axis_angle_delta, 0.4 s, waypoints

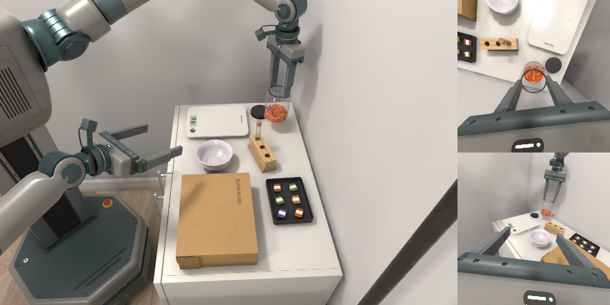R 435 258 186, -4 94 -34, 100 4 0, 125. L 512 689 166, 0 -1 -100, -94 35 0, 65. Camera 988 -70 765, -48 51 -71, 74 68 0

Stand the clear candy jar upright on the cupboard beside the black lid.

right position: 0.0 -2.1 0.7; rotation: -0.25 0.40 0.88 0.4
left position: 0.8 1.0 -4.2; rotation: 0.52 -0.26 -0.82 0.7; gripper: 5.5
